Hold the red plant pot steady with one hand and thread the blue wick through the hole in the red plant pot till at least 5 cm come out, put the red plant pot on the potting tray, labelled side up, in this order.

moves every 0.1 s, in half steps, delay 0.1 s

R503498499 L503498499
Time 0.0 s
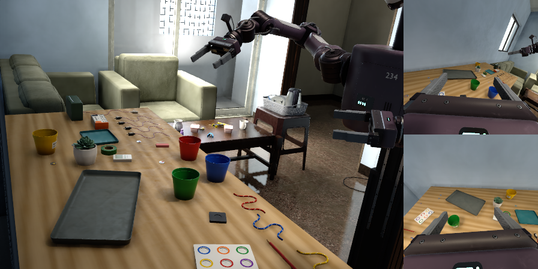C520 R504555578432550446437499578110e613530659 L585568469405507531530485594110e691620467

B499497500
B495488500
L503500502 B491477500
B487466500
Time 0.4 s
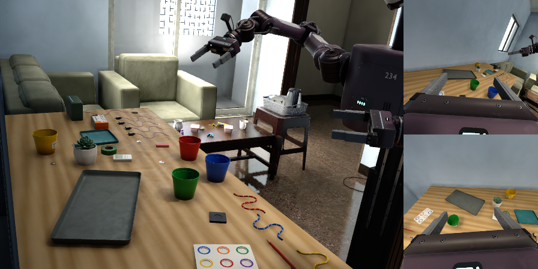C520 R504555580432550446437499578110e612530661 L584568471405507531530484594110e690620469

B484458500
B481451500
B480448499
B480448499
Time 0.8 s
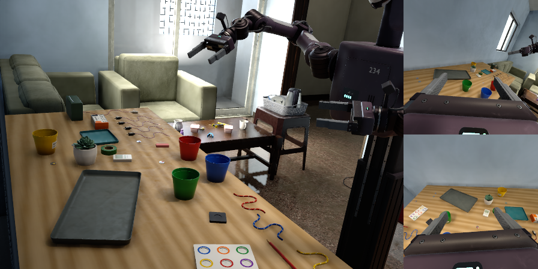C520 R500555602432550446437499578110e609530680 L580568493405507531530485594110e687620489

B481450500
B482454500
B485461500
B489470500
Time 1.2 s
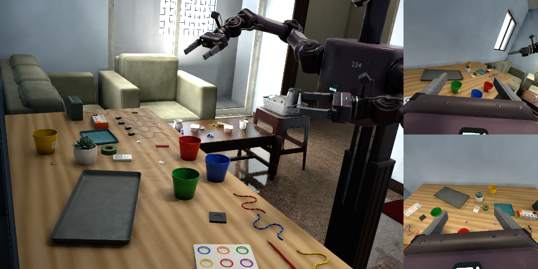C520 R496555626432550446437500578110e605530704 L576567517405507531530485594110e683620512

B493481500
B497492500
hold
hold
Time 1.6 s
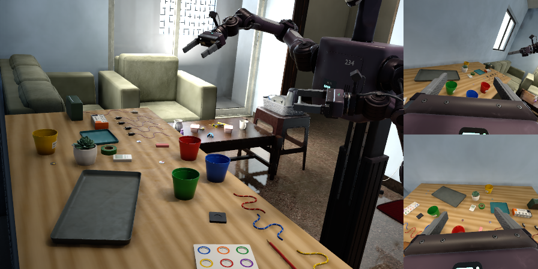C520 R495555633432550446437499578110e603530714 L575568524405507531530485594110e681620522

hold
hold
hold
R503498502
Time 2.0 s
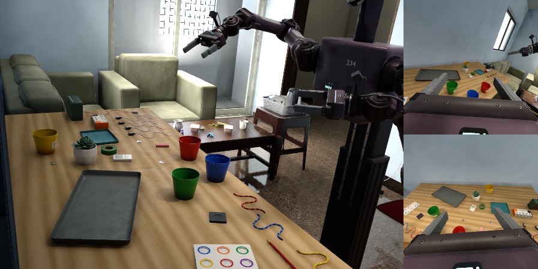C520 R495555632432550446437499578110e603530714 L575568523405507531530485594110e681620522

hold
hold
hold
R509512494500504500500
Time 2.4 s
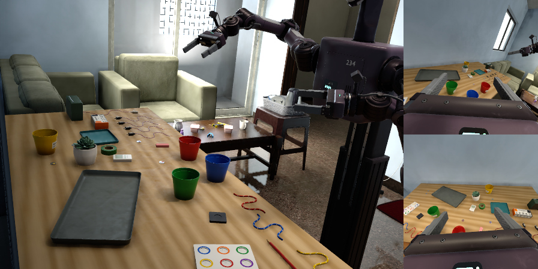C520 R495555632432550446437499578110e603530714 L575568524405507531530485594110e681620522

R515530488501506498500
R523552480502510497500
R530570470502516497500
R535578466501518496500
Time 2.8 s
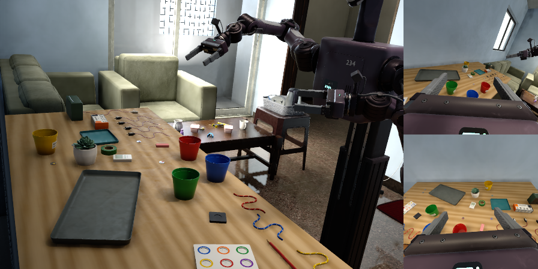C520 R498564629430552451442500582110e603530714 L575568524405507531530485594110e681620522

R536582464501518496500
R536586464503518495500
R538588465503518495500
R538586465502518497500
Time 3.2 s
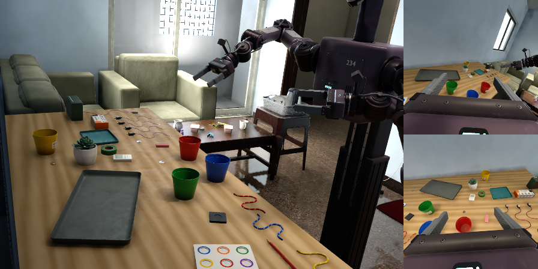C520 R506583621426555462454500589110e596531713 L575568524405507531530485594110e681620522

R538586465501518496500
R535586466502518494500
R535588466503518495500
R529590469502518497500
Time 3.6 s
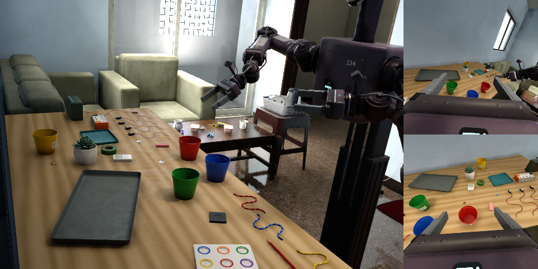C520 R513603613423558473467501594110e580540709 L575568524405507531530485594110e681620522

R517590475502516497500
R500586483502514497500
R484580492502510497500
R484560499501506498500
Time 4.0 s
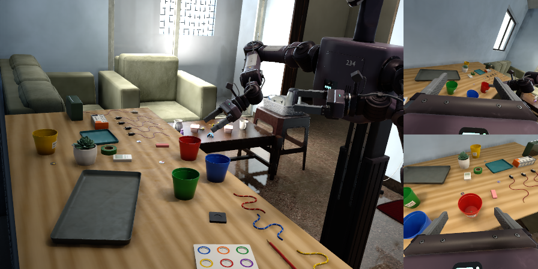C520 R515623608423561483479500598110e567557701 L575568524405507531530485594110e681620522

R487536501500504500500
R494514501
R500502500
hold
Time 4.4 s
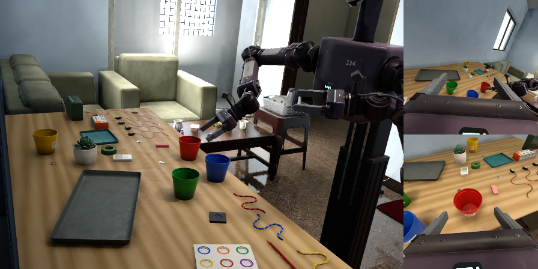C520 R512631608423562485481500598110e565562699 L575568524405507531530485594110e681620522

hold
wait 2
R504496498
hold
hold
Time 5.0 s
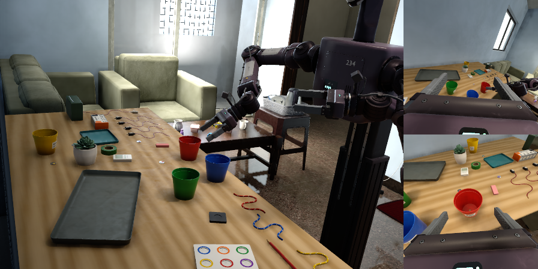C520 R512630608423562485481500598110e565562699 L575568524405507531530485594110e681620522

hold
R495510497
R486524493
R473536489
R467542485e481528475
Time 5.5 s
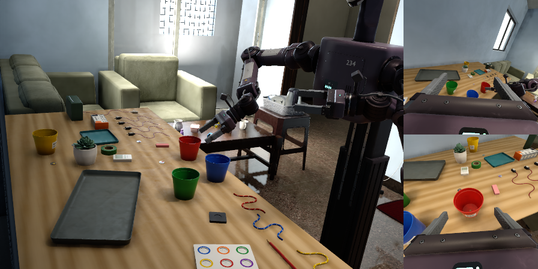C520 R511633607423562485481500598110e565564698 L575568524405507531530485594110e681620522

R465540488e482524476
R463534490e486522478
R466532494
R468526493
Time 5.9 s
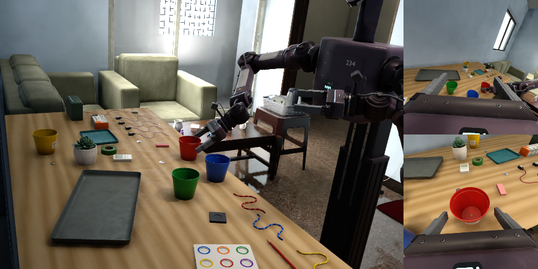C520 R502643604423562485481500598110e561570692 L575568524405507531530485594110e681620522

R473522494
R479516495
R489508498
hold
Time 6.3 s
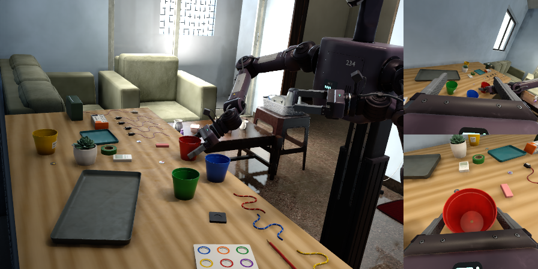C520 R495648603423562485481500598110e559573689 L575568524405507531530485594110e681620522

hold
R502498501500500500496
R502498501
hold
hold
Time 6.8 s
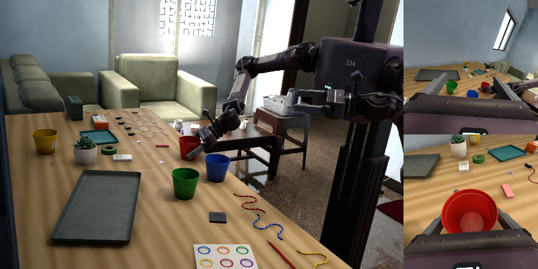C520 R495648603423562485481500598110e559573689 L575568524405507531530485594110e681620522

R503498499500500500496
hold
R503498499500500500496
hold
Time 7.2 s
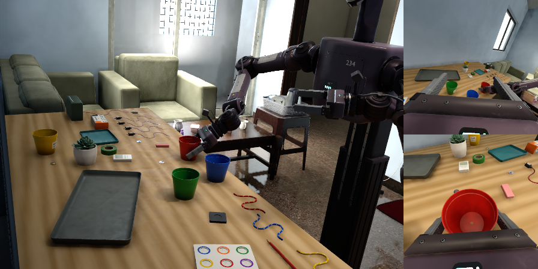C520 R495648603423562485481500598102e559573689 L575568524405507531530485594110e681620522

R503498499500500500496
hold
R502498501499500502496
hold
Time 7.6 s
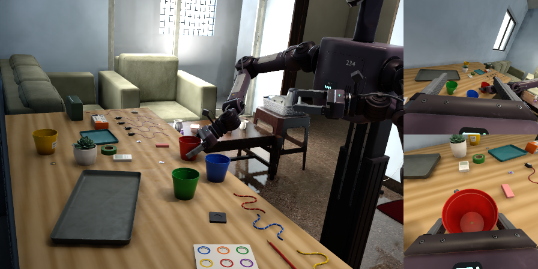C520 R495648603423562485481500598094e559573689 L575568524405507531530485594110e681620522

R502498501500500500496
hold
R503498499500500500496
hold
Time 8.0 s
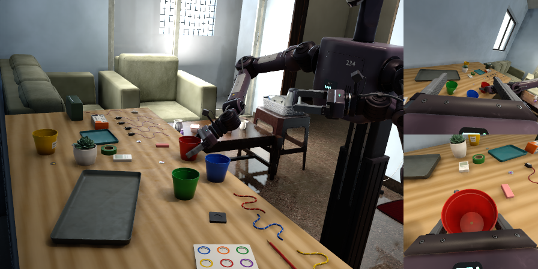C520 R495648603423562485481500598086e559573689 L575568524405507531530485594110e681620522

R503498499500500500496
hold
R503498499500500500496
hold
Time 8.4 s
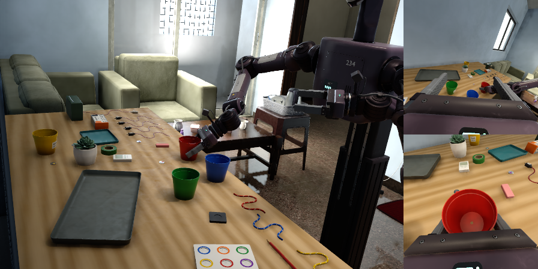C520 R495648603423562485481500598080e559573689 L575568524405507531530485594110e681620522

R502498501502500501496
hold
R501500498500500500506
hold
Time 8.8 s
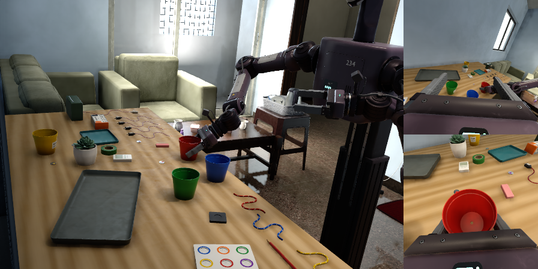C520 R495648603423562485481500598079e559573689 L575568524405507531530485594110e681620522

R502496501 L503500499500500500496
R503482502499500497500 L500508493498500499500e508496491
R503464499496500495500 L499518487498500496492e514490483
R504440498493500488500 L498526482496500492500e512490482
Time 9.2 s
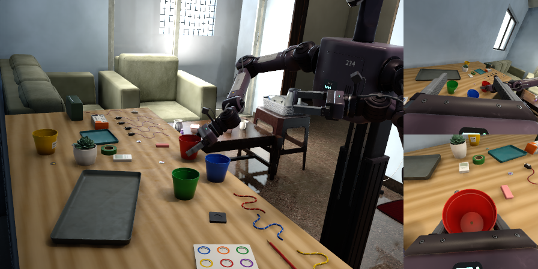C520 R495646603424563485481501598079e559573689 L574569523405508531530485594106e682620521

R506418494491498484500 L497532476494500491497e505492482
R508410488490498479500 L495542468493500488500
R511410481487500472500 L491550463493500488496e513484470
R517422461484500463500 L491554460492502487500e515482467
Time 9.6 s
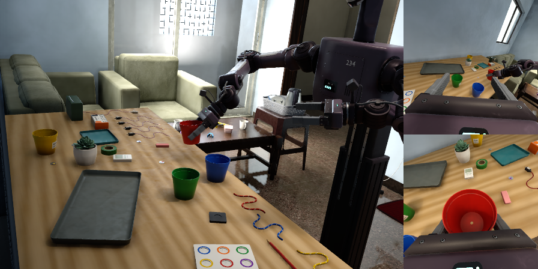C520 R496628601433571478480511597079e560567692 L573577517406517531529487595095e685618517

R525438438480498455500 L492556458491502484496e508482467
R529450425476498450500 L490556457491500484500e516474458
R533458419474498449500e459502436 L491558460491500484496e520470456
R536460418476496450500e460484441 L493558461491500484500
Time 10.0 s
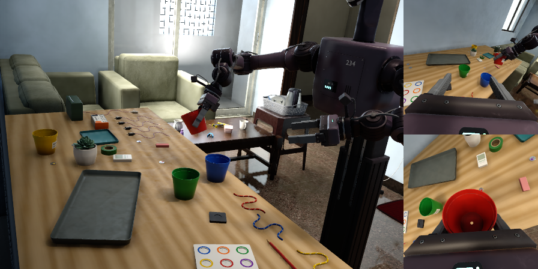C520 R501616587460585465487533594078e552568682 L570591507410530530529490595087e688613509

R533460419475496452500e464470446 L492556458490500486496
R532460420475498452500e470470451 L492556458490500486500
R532462425475498452500e475470454 L491556460491500484496
R531466426475496452500e480472458 L491556460491500484500
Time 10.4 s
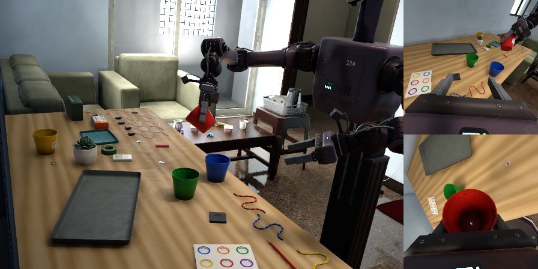C520 R508607569494585448502552585079e545563671 L568604498414542528528493596079e689609503

R528468430475496452500e482488452 L491556460491500484496
R528470434475498452500 L493556461491500484500
R528472437475498452500 L491558463490500486497
R526474440473498450500 L490560469492500487500
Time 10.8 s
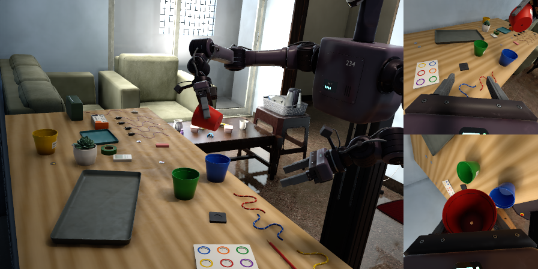C520 R514601553526570434522563575079e541560660 L565617489420554526528496596072e685606498

R524476444473498450500 L489562478493500488496
R524478446475496452500 L488562489494500491500
R523478448475496452500 L488562499496500492496
R520478449475498452500 L488552504496500495500
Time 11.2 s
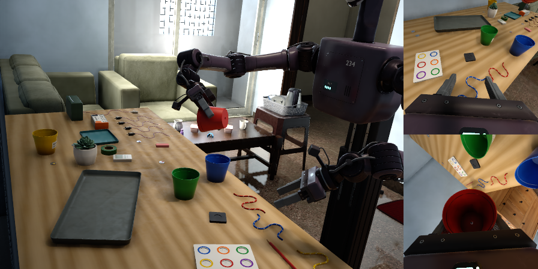C520 R519595540550541424545563563078e540566648 L562631484425561523528499596064e682605495

R520478449475498452500 L491544506496500495496e481512511
R519476450474498453500 L494532506
R519478455477498455500 L498518503498500499500
R515482464481500463500 L499508502
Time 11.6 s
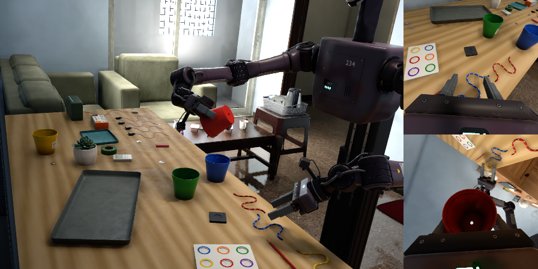C520 R523591528560505420566553553078e541571634 L560641485427564522529500596060e679607497

R511486476488500475500
R508492491493500488500
R506494499
R504498505498500499500
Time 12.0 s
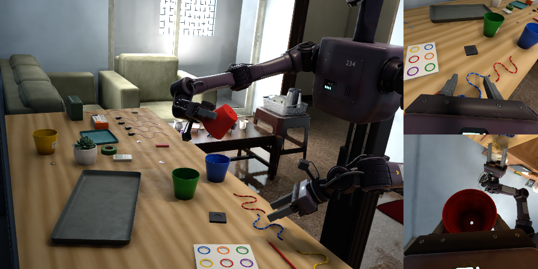C520 R524589523560489420574546549079e543574626 L559641485427564522529500596060e679607498

hold
hold
hold
hold
R505496503
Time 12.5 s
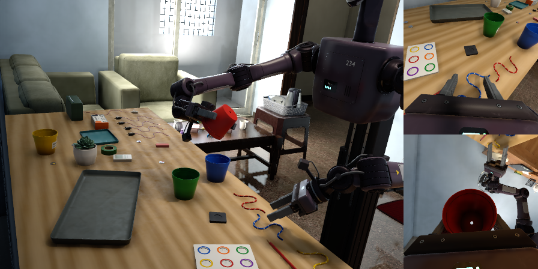C520 R524589523560489421574546549078e543574626 L559641485427564522529500596060e679607498

R507496504 L504496505
hold
R506498506
hold
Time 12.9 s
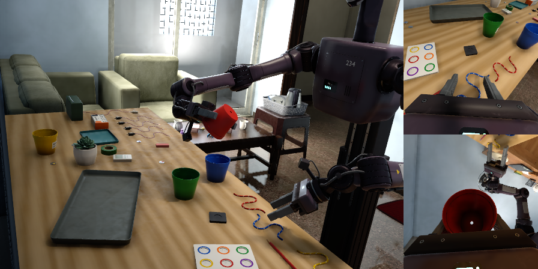C520 R525589523560489421574546549078e543574626 L560641485427564522529500596060e679607498

hold
L490510500500500500494
L479522498
L472532498
